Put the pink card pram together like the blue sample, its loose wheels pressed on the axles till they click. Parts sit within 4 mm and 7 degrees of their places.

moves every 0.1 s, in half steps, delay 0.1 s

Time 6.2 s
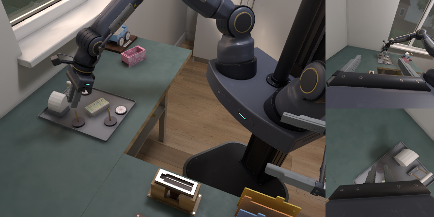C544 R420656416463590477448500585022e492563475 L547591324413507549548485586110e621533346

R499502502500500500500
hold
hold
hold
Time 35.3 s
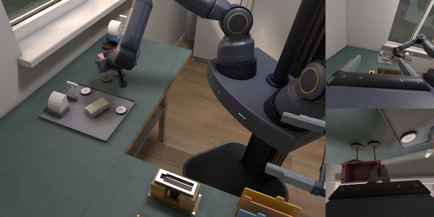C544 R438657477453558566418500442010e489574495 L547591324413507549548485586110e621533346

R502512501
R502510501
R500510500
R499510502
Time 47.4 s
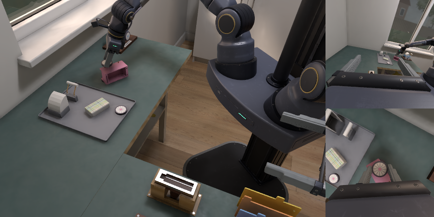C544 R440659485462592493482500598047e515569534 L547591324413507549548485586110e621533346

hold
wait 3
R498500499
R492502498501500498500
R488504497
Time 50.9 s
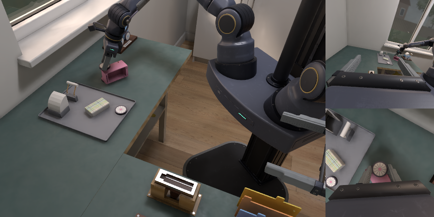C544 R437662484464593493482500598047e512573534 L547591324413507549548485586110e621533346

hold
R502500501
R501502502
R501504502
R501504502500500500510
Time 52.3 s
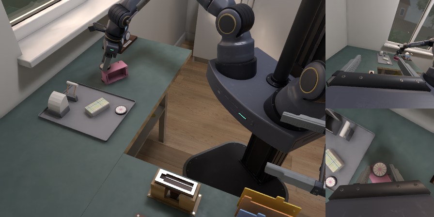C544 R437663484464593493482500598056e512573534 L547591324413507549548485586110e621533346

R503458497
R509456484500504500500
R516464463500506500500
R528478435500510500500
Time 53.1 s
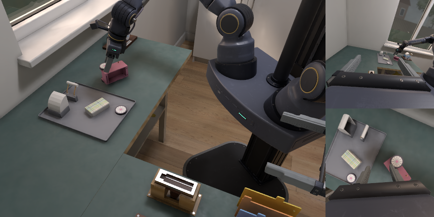C544 R445655464463593498494500600056e506565521 L547591324413507549548485586110e621533346

R544536402500516500500
R543544404500516500500
R541548414500516500500
R534546431498514499500
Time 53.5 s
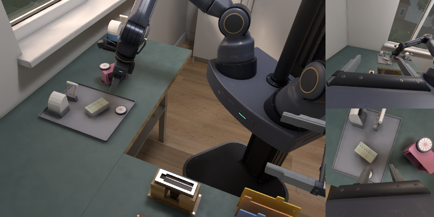C544 R453662446463593502505500600056e496570510 L547591324413507549548485586110e621533346

R525542447498510499500e466542449
R514530471e479532471
R507518490e489518487
R502506501e497508497
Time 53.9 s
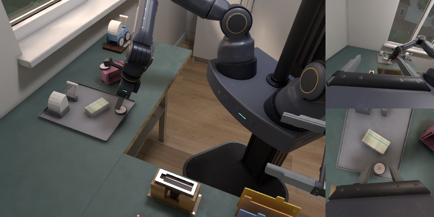C544 R458671434464593504512500599056e488578499 L547591324413507549548485586110e621533346

R502502501
hold
hold
hold
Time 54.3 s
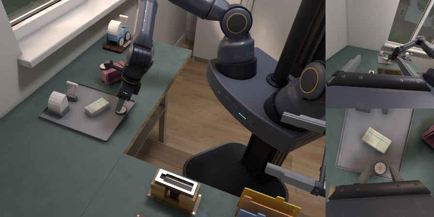C544 R458672433464593504512500599056e488578499 L547591324413507549548485586110e621533346

R501506502
R501512502
R502524501
R500528500499500502500
R500526500
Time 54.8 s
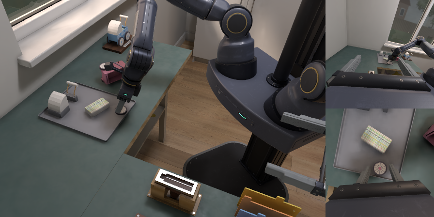C544 R458675434464593504512500599056e488580498 L547591324413507549548485586110e621533346

R502518501
hold
hold
hold
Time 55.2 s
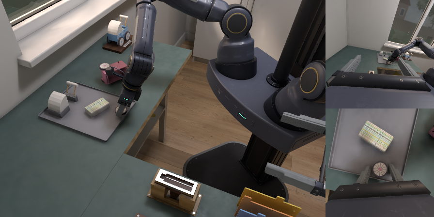C544 R458679433463593504512500599056e487583497 L547591324413507549548485586110e621533346

R499500502500502500460
R499500502500502500460
R501500502500500500460
R502498501500498500460
R502498501500500500490
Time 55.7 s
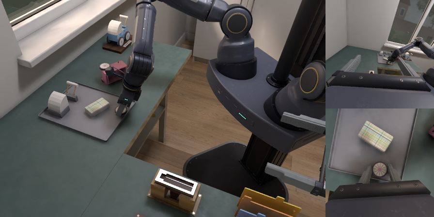C544 R458679433463593504512500599047e487583497 L547591324413507549548485586110e621533346

R502498501500500500490
R501498502500500500490
hold
hold
hold
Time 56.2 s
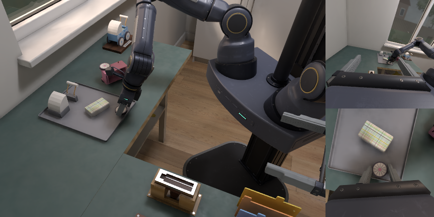C544 R458679434464593504512500599046e487583497 L547591324413507549548485586110e621533346

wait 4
R500492500
R502482501
R502470501
R501460504500502500500
R497452524500508500500
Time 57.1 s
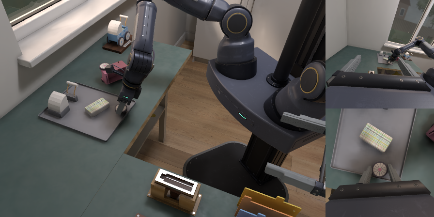C544 R458675433463593504512500599046e487580498 L547591324413507549548485586110e621533346

R494448550500516500500e525464538
R491448578500526500500
R487448598500534500500
R485450606500536500500
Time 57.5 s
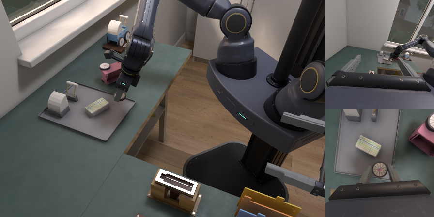C544 R457665443464593508523500597046e493572505 L547591324413507550548485586110e621533346

R484452612500538500500e553456554
R485460614500538500500e551464549
R485470614502538501500e548470542
R484486616502540501500e540480536
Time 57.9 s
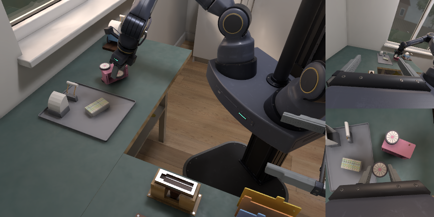C544 R454656465468593517548501588046e504562516 L547591324413507550548485586110e621533346

R487502615501540498500e530492533
R488518604500536500500e519502528
R490526582502528501500e508512523
R494524550502518501500
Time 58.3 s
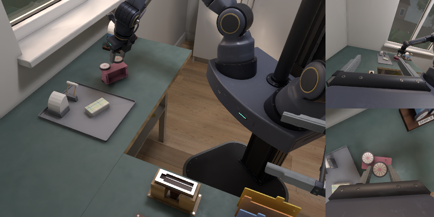C544 R451656489474593526570500571046e511560523 L547591324413507549548485586110e621533346

R499516518
R501510504
R502504501
R502500501
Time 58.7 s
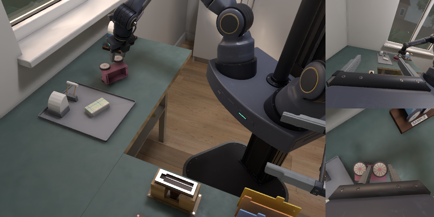C544 R451660495476593528576500565046e511562525 L547591324413507549548485586110e621533346

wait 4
R502500501
hold
R502504501498500499500
R502506501
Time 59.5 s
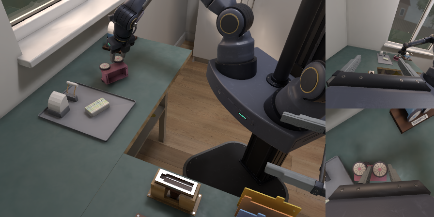C544 R451660495476593528576500565046e511562525 L547591324413507549548485586110e621533346

R501508502
R502508501
R502510501
R502512501
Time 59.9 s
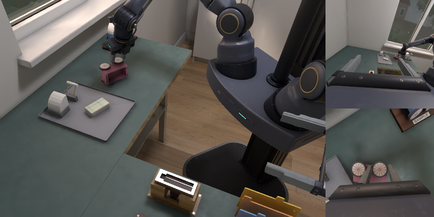C544 R451662495476593528576500565046e510564525 L547591324413507549548485586110e621533346

R502512501
R502512501
R502516501
R502520501
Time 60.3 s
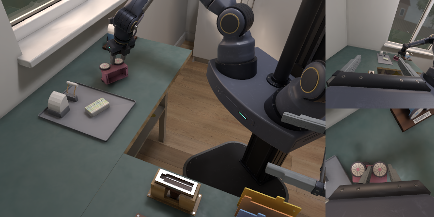C544 R451663495476593528576500565046e509564525 L547591324413507549548485586110e621533346

R501498502
hold
hold
hold
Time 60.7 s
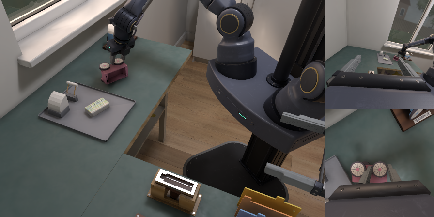C544 R450663495476593528576500565046e510564525 L547591324413507549548485586110e621533346

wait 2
R502496501
hold
R502494501
R502494501
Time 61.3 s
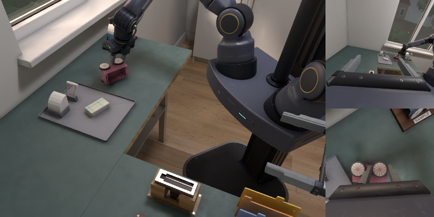C544 R451663495476593528576500565046e510564525 L547591324413507549548485586110e621533346

R502494501
hold
hold
hold
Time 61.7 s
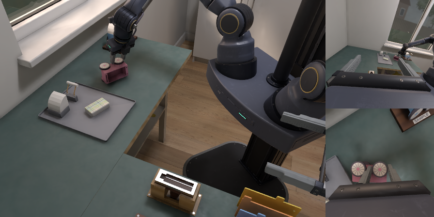C544 R451662495476593528576500565046e510563525 L547591324413507549548485586110e621533346

R502500501
R502502501
R502504499
R502504499498500499510
hold
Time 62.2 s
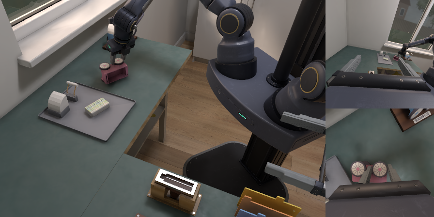C544 R451663495476593528576500565046e510564525 L547591324413507549548485586110e621533346

hold
hold
R502498501
R502492501
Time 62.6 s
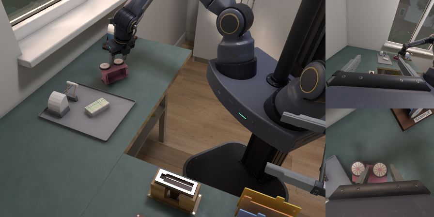C544 R451663495477593527576500565056e510564525 L547591324413507549548485586110e621533346

R502484501
R502470501
R502460501501500502468
R507456496505502505500
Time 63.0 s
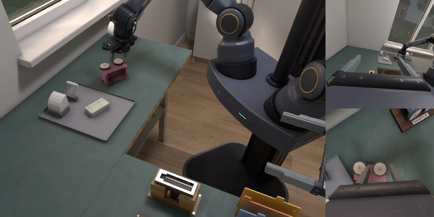C544 R451659495476593527576500565056e511562525 L547591324413507549548485586110e621533346

R515464490510502509500
R524480482519504516500
R529494477525506522500e476496466
R535506472529506523500e459514460
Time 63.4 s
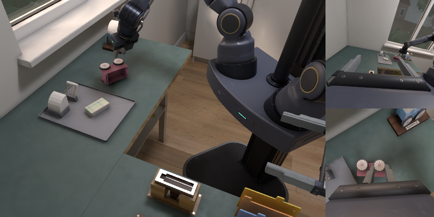C544 R454653492469588537577500564025e513556521 L547591324413507549548485586110e621533346

R537516471528506525500e445528452
R540530469530506525500e429548441
R537540473528506525500
R526548482524504519500
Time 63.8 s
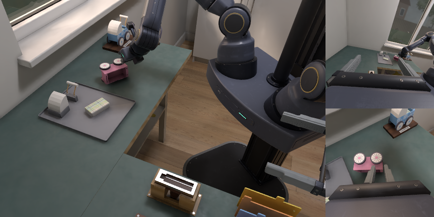C544 R462658486457572555580500561024e502562512 L547591324413507549548485586110e621533346

R515548490517502513500
R506534500510502507500
R503516505
R500506506
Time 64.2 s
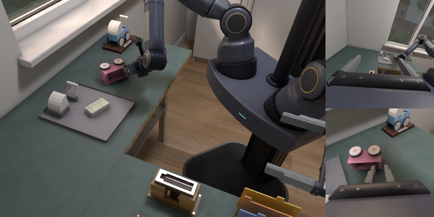C544 R464666484453561564581500559024e491574502 L547591324413507549548485586110e621533346

hold
hold
R502500501
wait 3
R499502504500502500500
R496506507500504500500
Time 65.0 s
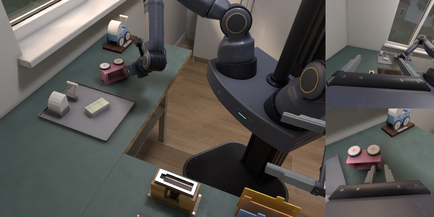C544 R464667484453561564581500559024e490575502 L547591324413507549548485586110e621533346

R490512512500506500500
R486518519
R483524524500502500500
R482524526
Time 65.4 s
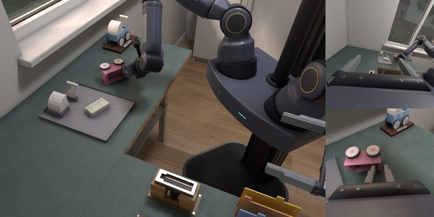C544 R462670487455561565582500557024e490577502 L547591324413507549548485586110e621533346

R486518521
R492512514
R498504508500500500500
hold
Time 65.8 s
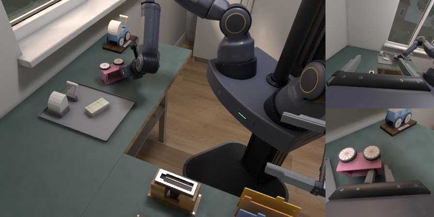C544 R459674491455561565583500556024e490579504 L547591324413507549548485586110e621533346

hold
R502500501500500500475
hold
hold
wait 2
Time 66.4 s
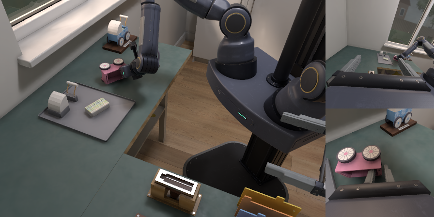C544 R459674491456561566583500556018e490580504 L547591324413507549548485586110e621533346

hold
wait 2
R502494501
R502486501
R500476500
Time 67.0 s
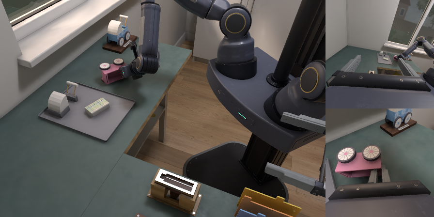C544 R459674491456561566583500556010e490579504 L547591324413507549548485586110e621533346

R500468500
R499466502494500498500
R499470502490500493500e525466528
R497478503481502486500
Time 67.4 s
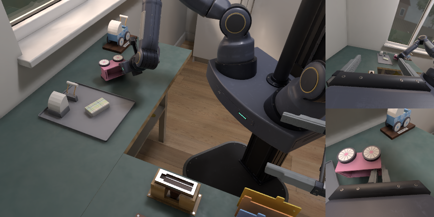C544 R459668491456562565583500556010e492574506 L547591324413507549548485586110e621533346

R495486505474502482500
R493490504470500481500
R493492504467500478500
R493494502467500478500
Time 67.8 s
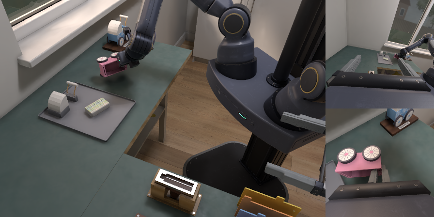C544 R457665492465577553583500556010e500566514 L547591324413507549548485586110e621533346

R493494502467500478500
R493494502467500478500e530498542
R491492502467500478500
R493492502467500478500
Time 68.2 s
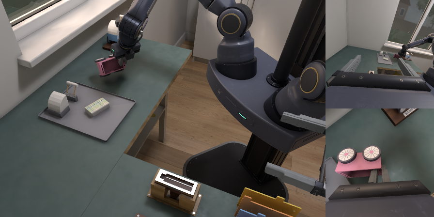C544 R456664492479592532583500556010e508563522 L547591324413507549548485586110e621533346

R494494500467500478500
R494494500467500478500
R494494500467500476500
R496496501467500476500
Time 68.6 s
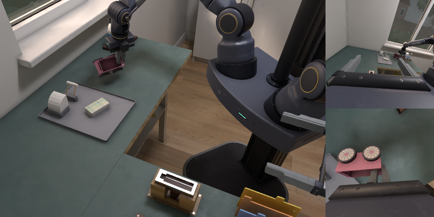C544 R454663492494599508583500555010e512567530 L547591324413507549548485586110e621533346

R496498501467500478500e498554531
R495500503467502478500
R495500503467502478500
R494500500467500478500
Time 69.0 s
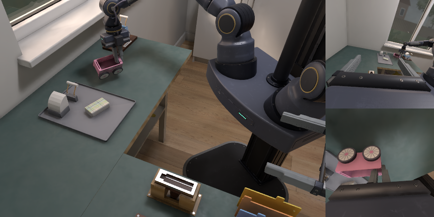C544 R453662493510598484583500555010e512577536 L547591324413507549548485586110e621533346

R494498500467500476500
R494500500469500479500
R494502500469500479500
R497508503476500483500
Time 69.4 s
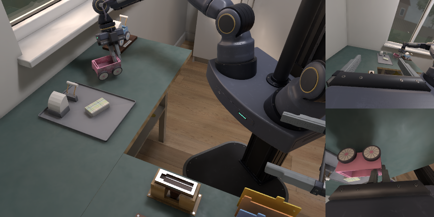C544 R451663493526588461584500555010e508589537 L547591324413507549548485586110e621533346

R498512501483500487500
R500512500491500493500
R500508500
R502504501
